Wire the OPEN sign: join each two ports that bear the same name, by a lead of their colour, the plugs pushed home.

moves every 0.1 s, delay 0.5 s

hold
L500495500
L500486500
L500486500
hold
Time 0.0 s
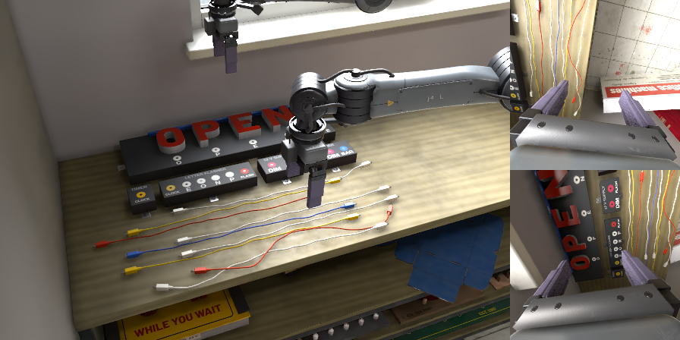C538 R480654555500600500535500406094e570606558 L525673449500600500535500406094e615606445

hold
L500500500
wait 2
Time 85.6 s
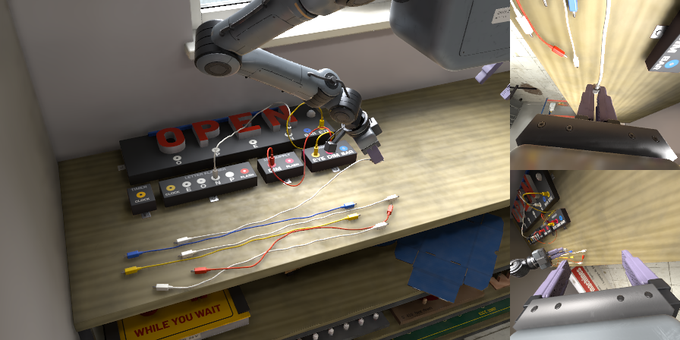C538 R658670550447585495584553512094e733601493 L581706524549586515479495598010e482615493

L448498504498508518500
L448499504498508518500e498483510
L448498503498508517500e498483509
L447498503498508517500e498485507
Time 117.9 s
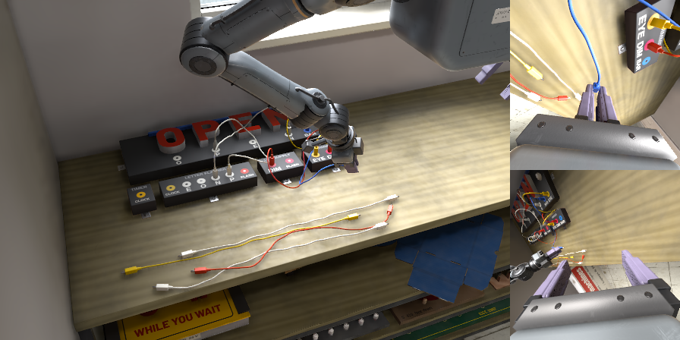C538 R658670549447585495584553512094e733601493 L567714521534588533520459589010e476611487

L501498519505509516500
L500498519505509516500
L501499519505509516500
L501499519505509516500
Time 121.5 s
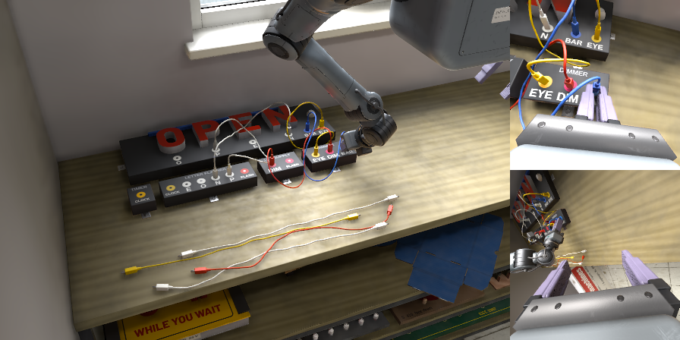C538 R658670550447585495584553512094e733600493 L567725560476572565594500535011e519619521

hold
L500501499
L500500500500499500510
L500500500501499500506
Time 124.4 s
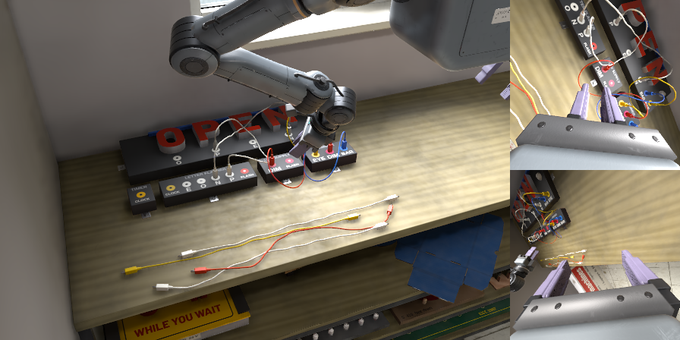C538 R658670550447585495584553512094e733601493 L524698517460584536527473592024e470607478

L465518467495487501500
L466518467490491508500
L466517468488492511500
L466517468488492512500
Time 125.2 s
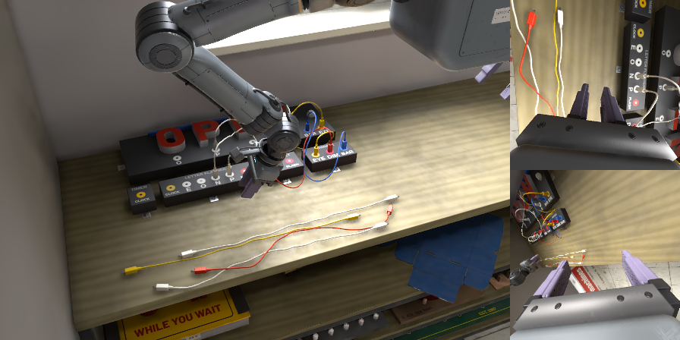C538 R658670549447585495584553512094e733601493 L491710489457589512480478595024e462594456

L474513476491495508500e510517504
L481510483495497505500
L489505492
L498502497499500501500
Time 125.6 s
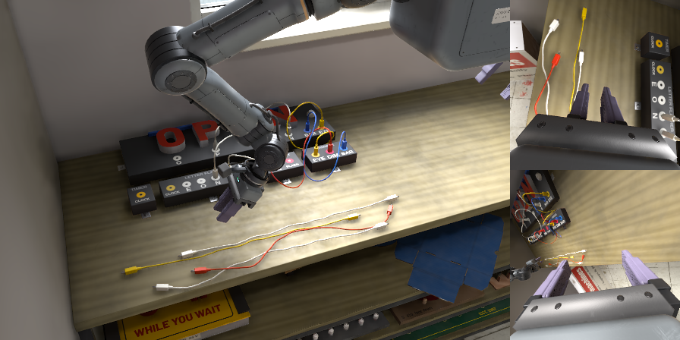C538 R658670550447585495584553512094e733601493 L476718474441580490472491596024e467604453

hold
hold
L493505498500500500493
L488511495
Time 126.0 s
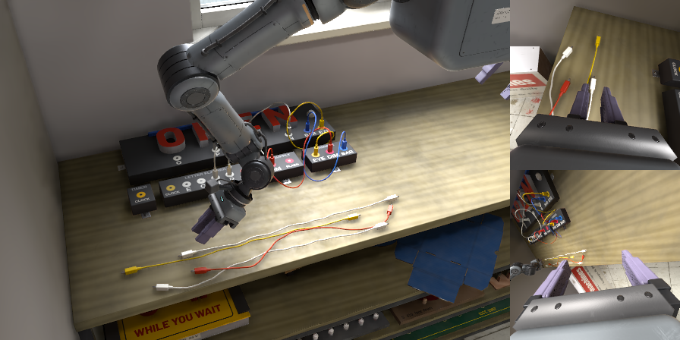C538 R658670550447585495584553512094e733601493 L464724464433570475464499593024e471611454

L487514495
L491516497
L495514499
L499510500
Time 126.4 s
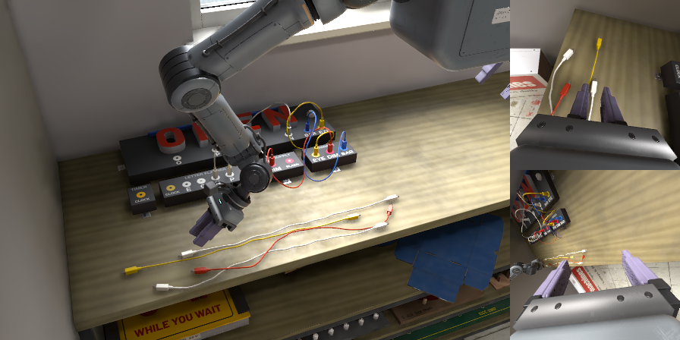C538 R658670550447585495584553512094e733601493 L464724463433569474464500593024e471611454

L500506500
hold
hold
L500499500500500499482
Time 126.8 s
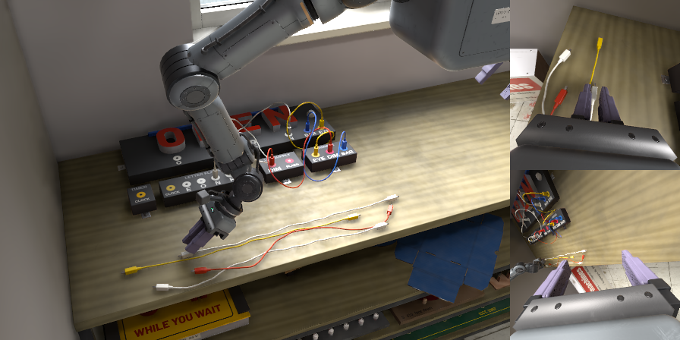C538 R658670550447585495584553512094e733601493 L459730461432569474464500593017e471612456

hold
hold
L500500500
hold
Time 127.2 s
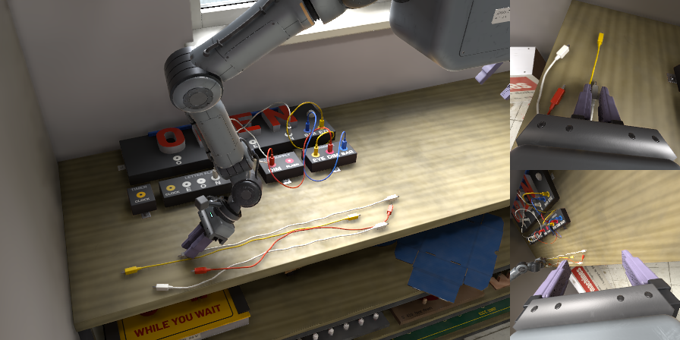C538 R658670550447585495584553512094e733601493 L458733461433569474464500593017e472614457

hold
hold
hold
L500489503502499499500
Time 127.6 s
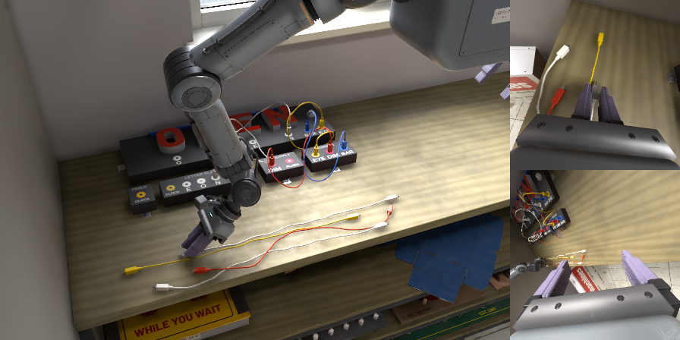C538 R658670550447585495584553512094e733601493 L458733461433570474464500593017e472613457

L500477506503498496500
L498473508507497492500
L499476510510496488500
L500479512511496486500
L501481517512496485500
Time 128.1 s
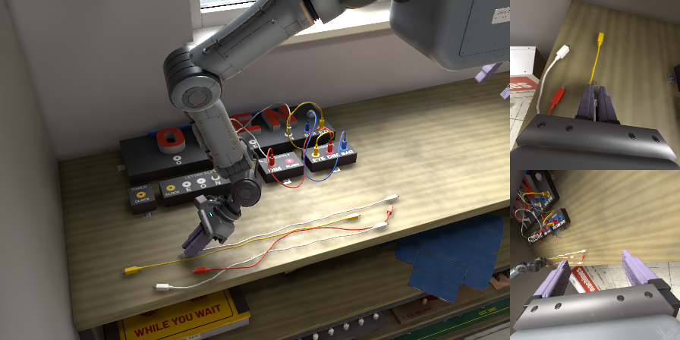C538 R658670550447585495584553512094e733601493 L458733461433570474464500593010e472613457

L501483521512496485500
L500486523512496486500
L501490524512496486500
L501493525512496486500
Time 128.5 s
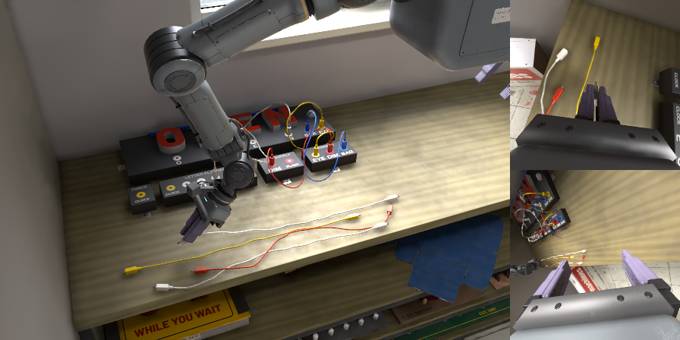C538 R658670550447585495584553512094e733601493 L458723464443579479460495591010e465600451

L500495525512496486500
L500496525512496485500
L501497526511496485500
L501498526511496485500
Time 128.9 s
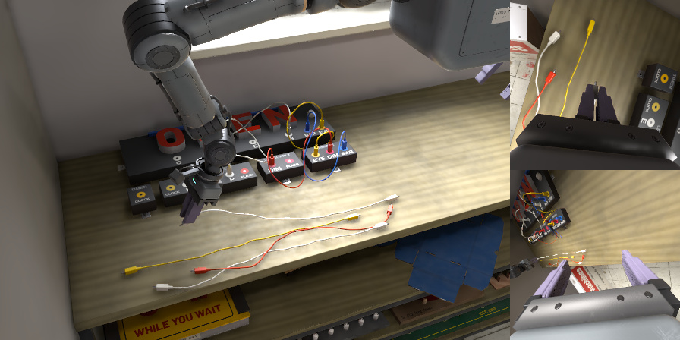C538 R658670550447585495584553512094e733601493 L459715473462592491452489587010e461585443

L501498526511496485500
L501497526510496484500
L502498526510496484500
L501499527510496485500
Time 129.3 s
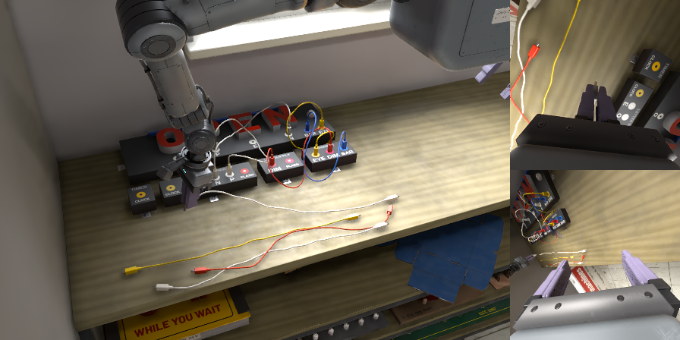C538 R658670550447585495584553512094e733601493 L459712484483598507444485582010e460579440

L502500526510496485500
L502501526510496484500
L502503526510496484500
L502506526510496484500
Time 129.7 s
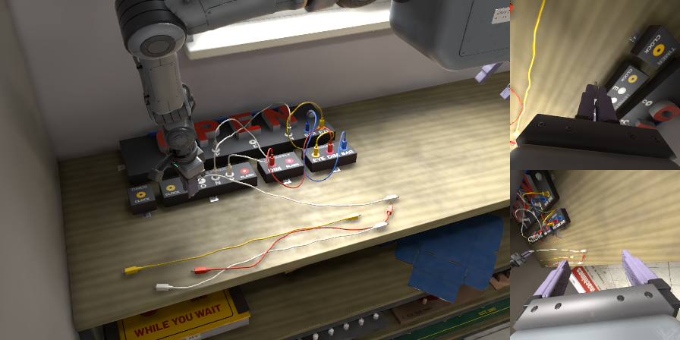C538 R658670549447585495584553512094e733601493 L459711495506597522436486576010e460579441

L502510525510496485500
L502514522509496486500
L501515517506497491500
L501515511502499496500
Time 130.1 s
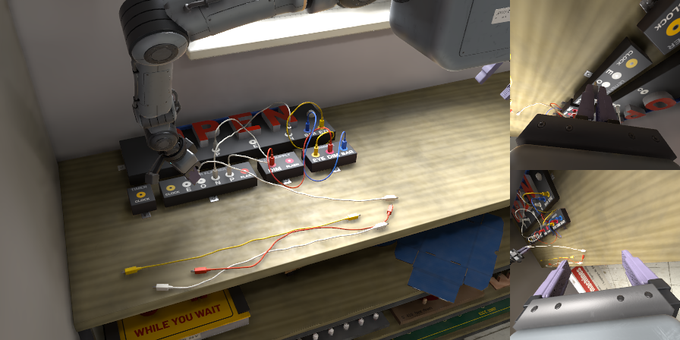C538 R658670550447585495584553512094e733601493 L460711507526589538429491570010e461584444

L500509505
hold
hold
hold
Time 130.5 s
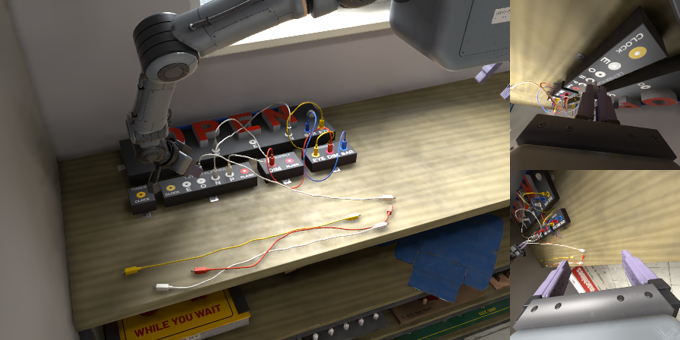C538 R658670550447585495584553512094e733601493 L460716518542574552424499564010e464597451

hold
L500502501
L499505501
L500506500
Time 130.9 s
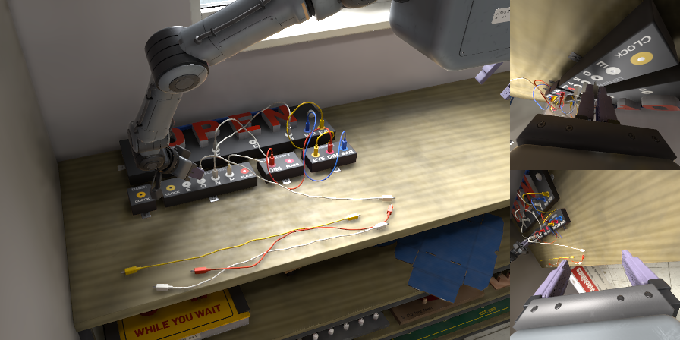C538 R658670550447585495584553512094e733601493 L461720521545572554423500564010e466603455

L501505499
L502506499499500500500
L503509499498500500500
L505512498497500500500
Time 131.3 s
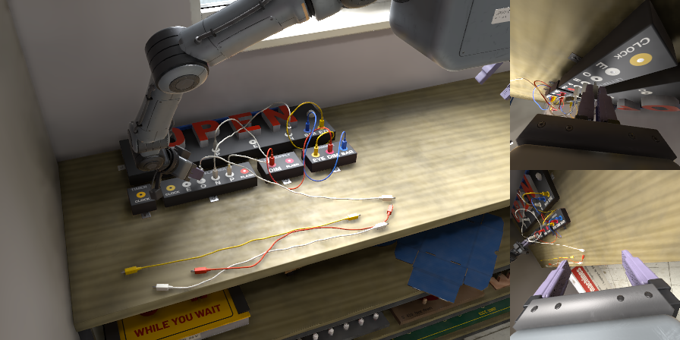C538 R658670550447585495584553512094e733601493 L461720521545572553423500564010e466603455

L507514497497500500500
L508516497497500500500
L508516496
L509516496496500500500
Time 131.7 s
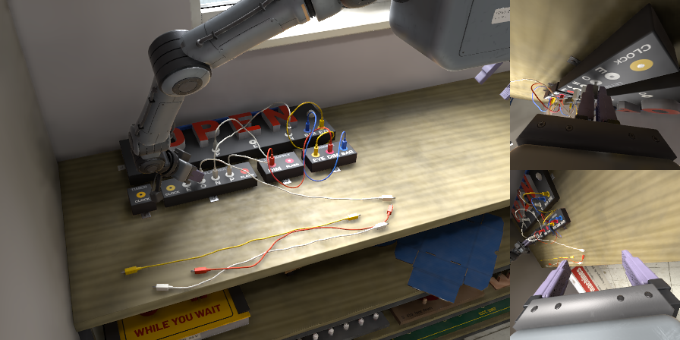C538 R658670550447585495584553512094e733601493 L461722521545572553423501564011e467605456

L508513496
L506508498497500501500
L503503499499500502500
L502502499
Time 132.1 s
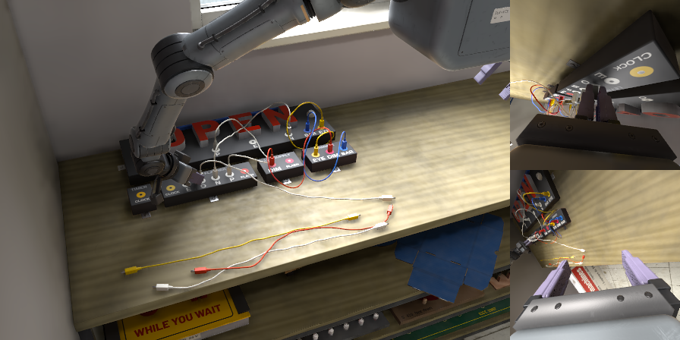C538 R657670550447585495584553512094e733600493 L461724521545572553423501564011e468607458

L502501499
hold
hold
L501501499500500500500
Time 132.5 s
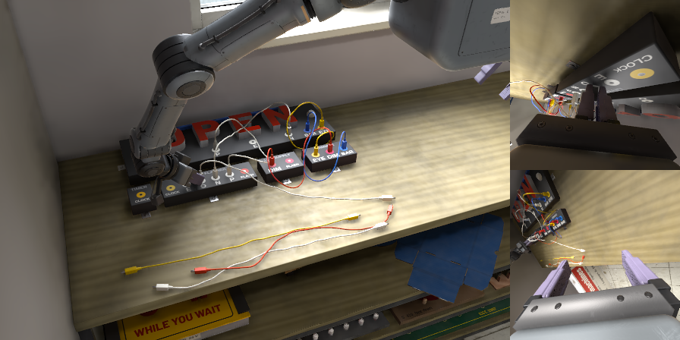C538 R657670550447585495584553512094e733601493 L461725521545572553423501563011e469608458

L500500500501500500510
L500500500501501500506
hold
L500500500500500500500
hold
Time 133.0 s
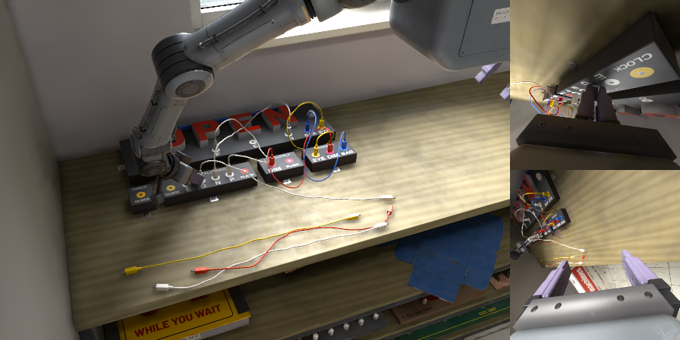C538 R658670550447585495584553512094e733601493 L461725521544572553423501563011e468607458

hold
L498498499500500500508
L493489493
L488477486e488476488
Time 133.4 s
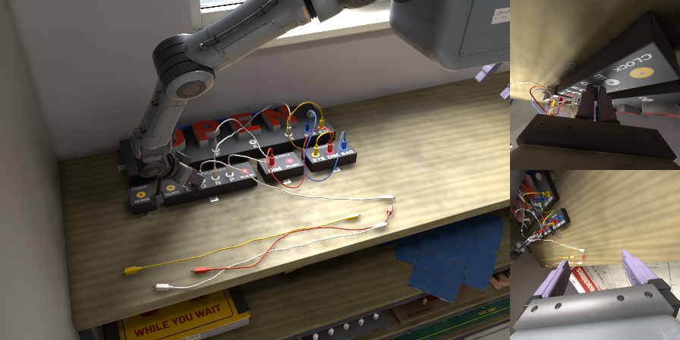C538 R658670550447585495584553512094e733601493 L461725521544572554423500564011e468608458

L485464482500504500500
L488455484500507500500
L501453490500508500500
L516456495500509499500
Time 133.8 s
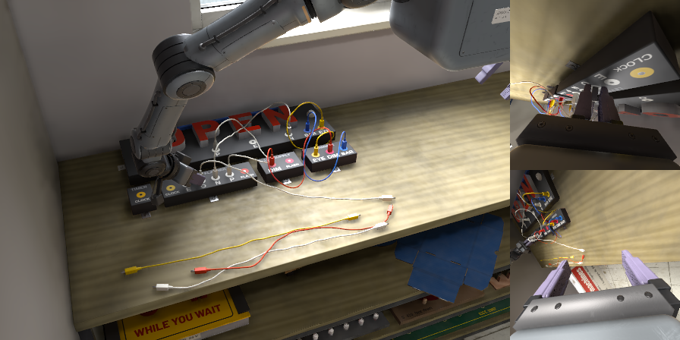C538 R658670550447585495584553512094e733601493 L460724521544572554423500564017e468607457

L534470499500510499500
L548485502500510499500
L556496503500510499500
L555500503500509499500
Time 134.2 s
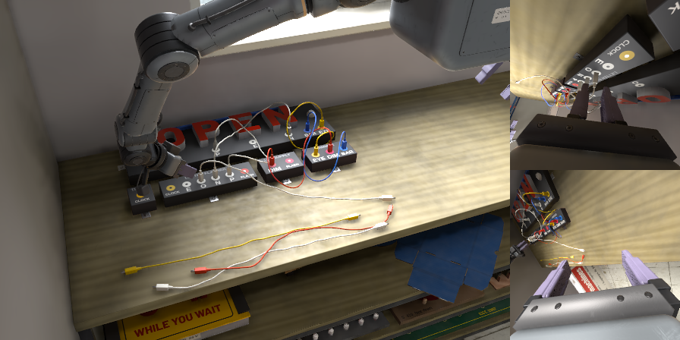C538 R658670550447585495584553512094e733600493 L455710514546572551426500567025e462593451

L554501503500509500500
L555501503501509500500
L555502503500509499500
L554502503500509499500
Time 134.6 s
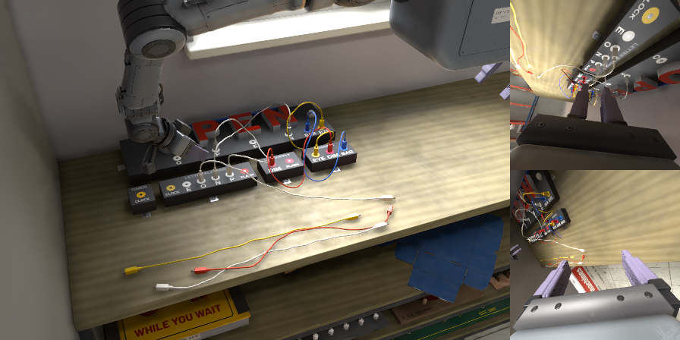C538 R658670550447585495584553512094e733601493 L468696513553572544436500577025e460581445

L554502504500509500500
L554503503500509500500e501513516
L554505502500510500500
L553507501500510500500
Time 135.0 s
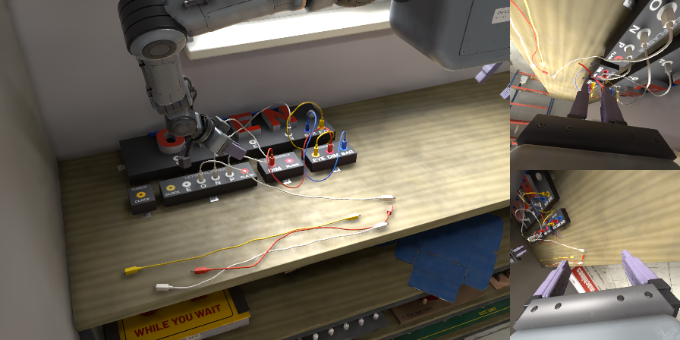C538 R658670550447585495584553512094e733600493 L493697515559572537447500585025e460582445

L553511500500509499500
L553514499500508499500
L551518498500509500500
L549520498500509500500
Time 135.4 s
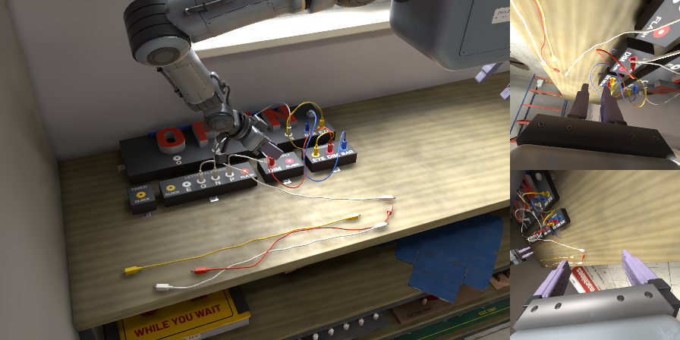C538 R658670550447585495584553512094e733601493 L517698516564571528460500591025e460588450

L549521498500509500500e518529529
L550521497500509500500
L549521498500509500500
L549522496500509500500
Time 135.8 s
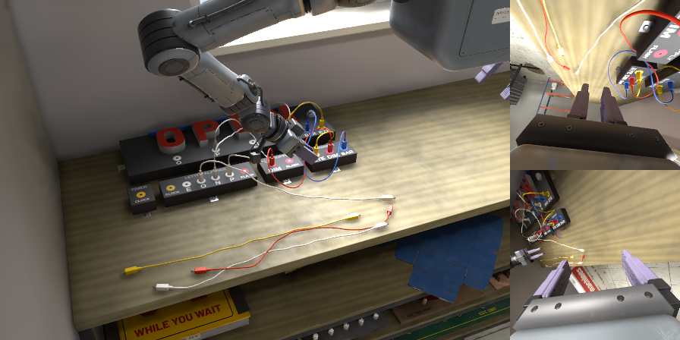C538 R658670550447585495584553512094e733601493 L540702516568571519473500596025e463598459

L547521497500508500500
L544520497500507500500
L536516497500504499500
L526511498500500499500
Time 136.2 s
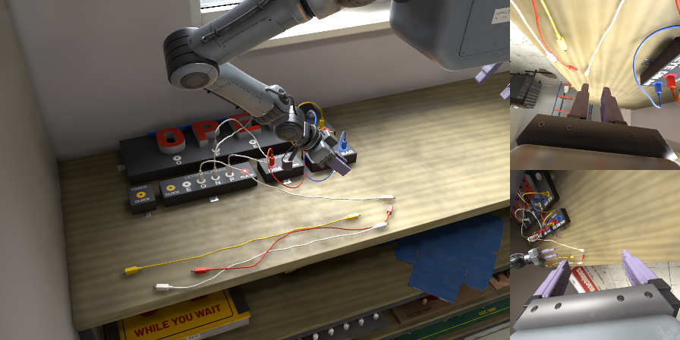C538 R658670550447585495584553512094e733601493 L562711515570571509487500599025e472611472

L512506499
hold
hold
hold
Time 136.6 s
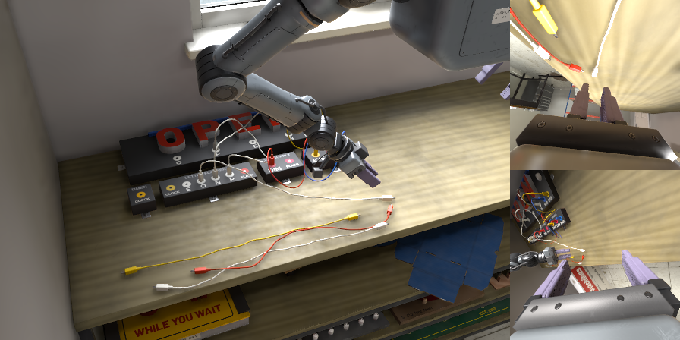C538 R658670550447585495584553512094e733601493 L583721514571570500499500600025e485624482

L502512500500500499493e506503504
L503523500
L503522500501501500500
L502517499
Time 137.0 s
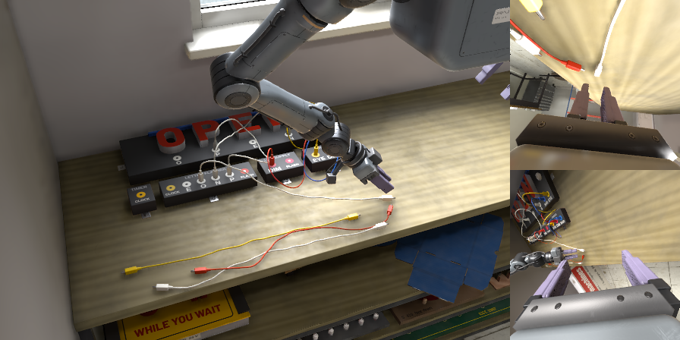C538 R658670550447585495584553512094e733601493 L591724513572570500500500600025e490628483

L500510500500500500500
hold
hold
L500499500500500500482
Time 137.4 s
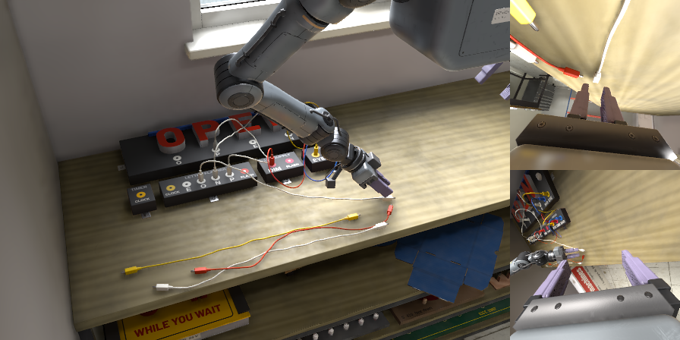C538 R658670550447585495584553512094e733601493 L591729514572569500499500600025e493630485

hold
hold
hold
hold
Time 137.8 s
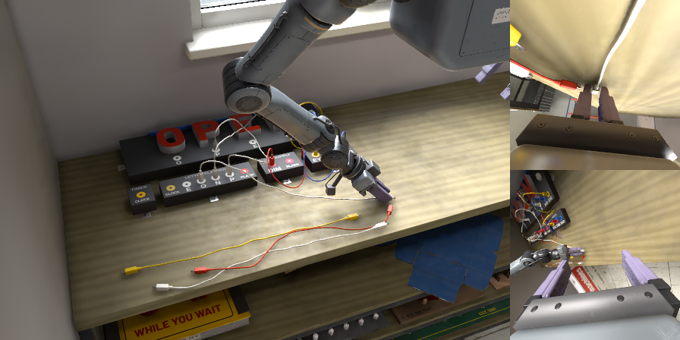C538 R658670550447585495584553512094e733601493 L591734513572569500500500600018e496632485

hold
L497488501500501501500
L492475502501501503500
L486465503502503507500
L485459503502506510500
L482456505502507512500
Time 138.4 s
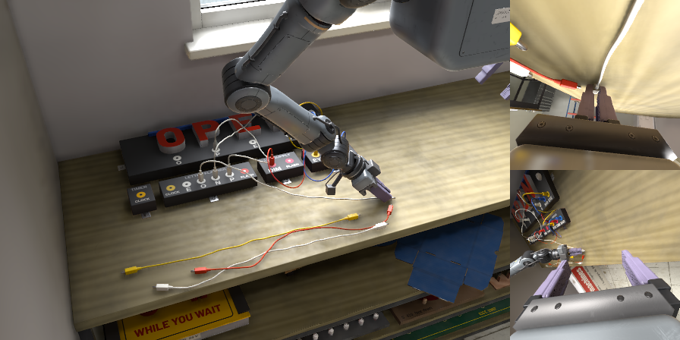C538 R658670550447585495584553512094e733601493 L591734513572569500500500600010e496632485

L477456506502507512500e478470515
L468461507503508513500
L460469509503508513500
L453479511502508514500
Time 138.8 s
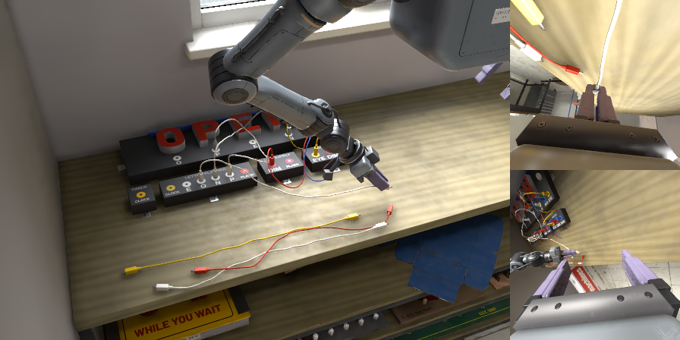C538 R658670549447585495584553512094e733601493 L587722514567574499504498600010e489627485

L449488512502508514500
L447495513503507514500
L445498513503507514500
L445499513503508515500e491479504
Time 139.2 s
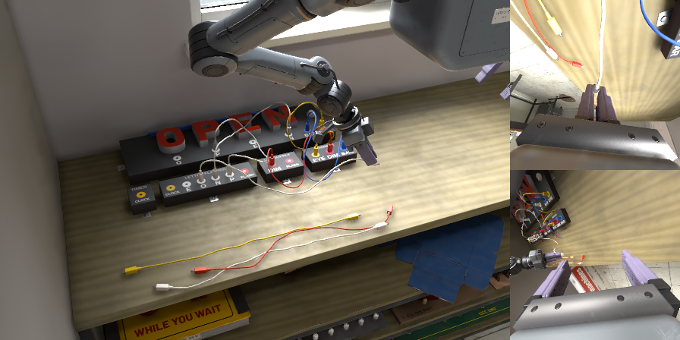C538 R658670550447585495584553512094e733601492 L578705517553585497514495599010e479614490

L446499514503508515500
L446498514503508514500
L446498512503507514500
L446498512503503514500
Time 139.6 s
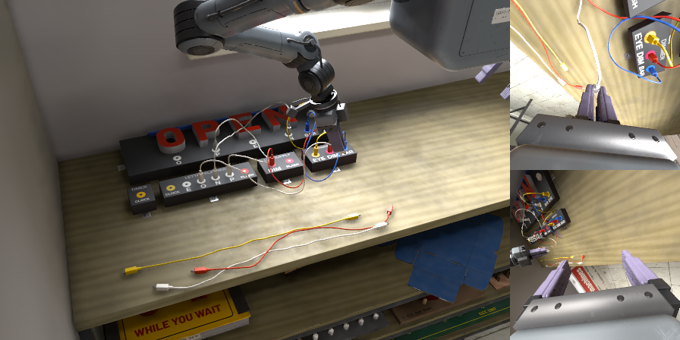C538 R658670550447585495584553512094e733601493 L553699522532595496527495596010e472603492

L446498513503498515500
L445498514503495515500
L446498514503493514500e497491499
L446498513503492514500e497490501
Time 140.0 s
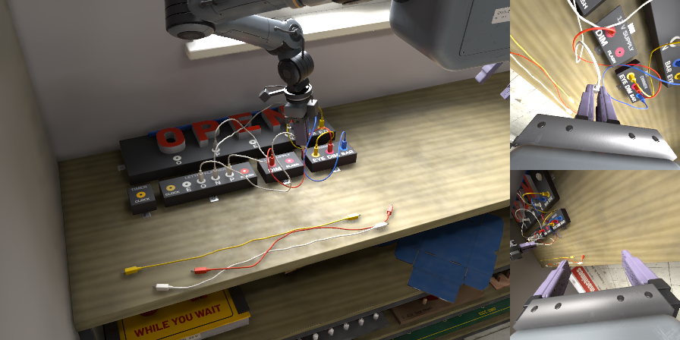C538 R658670550447585495584553512094e733601493 L529698528510599498540498592010e469595492

L446498513503492514500
L446498514503493514500
L447498513503493514500
L447498513504492514500
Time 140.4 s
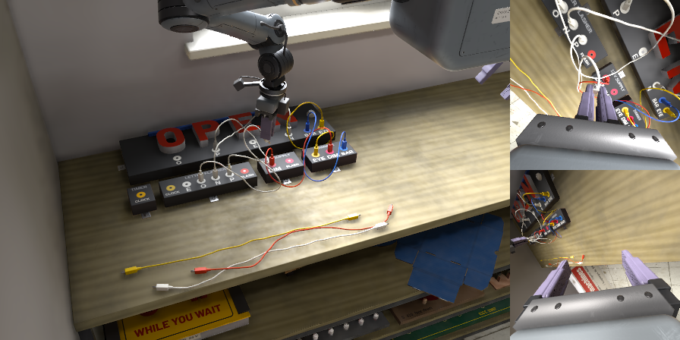C538 R658670550447585495584553512094e733601493 L505697534488599502536503593010e466590490

L447500514504492514500
L448506513503493514500
L451513513503493514500
L459525511503493514500
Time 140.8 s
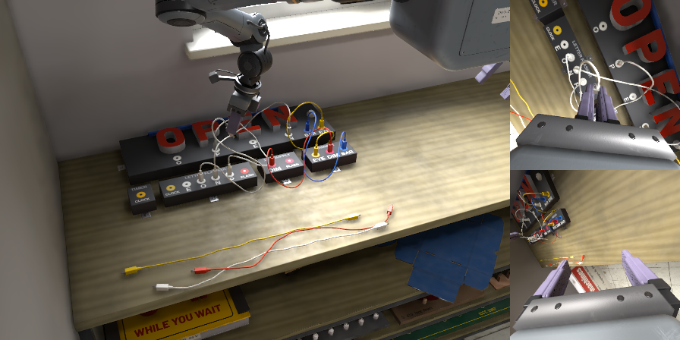C538 R658670550447585495584553512094e733601493 L481696540468595504525505597010e465587490

L468535508503493513500e523526524
L480539505503494511500
L489537504503495510500
L495530502
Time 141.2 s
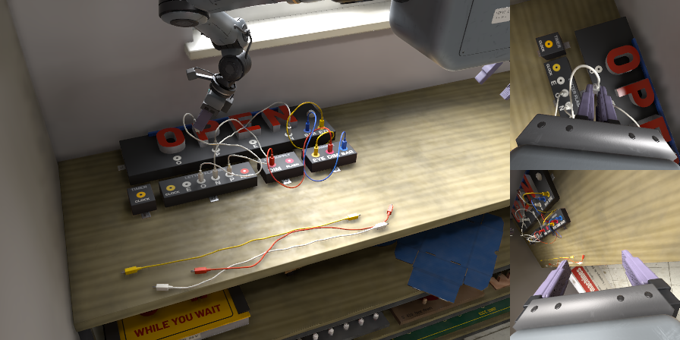C538 R658670550447585495584553512094e733601493 L457698545448586503512504599010e466588492

L498521501
L498511500500500500500
L500504500
hold
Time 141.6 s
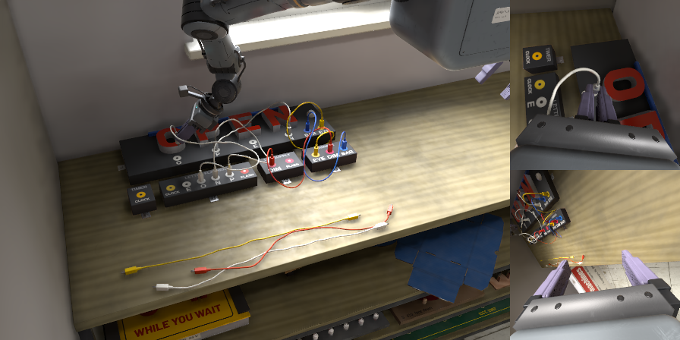C538 R658670550447585495584553512094e733600493 L444712549433574500501501600010e475599501

hold
L500503500
L500506500500500501500
L501506500
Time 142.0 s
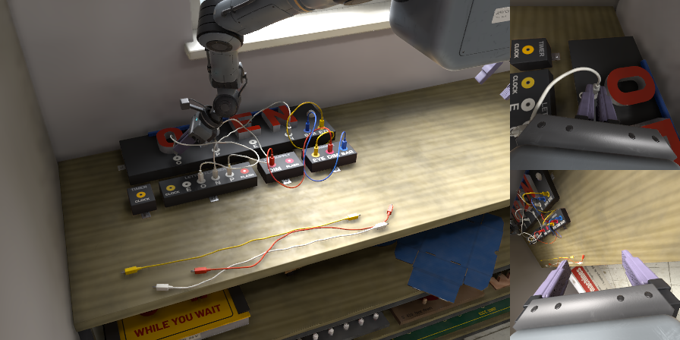C538 R658670550447585495584553512094e733600493 L443719549431572499499500600010e483607505

L501505500
L501506499500500499500
L503509498
L505512498499500498500
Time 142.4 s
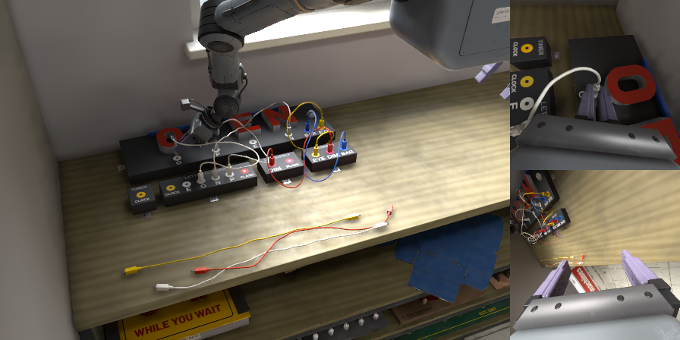C538 R658670550447585495584553512094e733600493 L443720549431572499499500600010e483607505

L507515498499500497500
L508517497499501496500
L508517497499501495500
L509516497
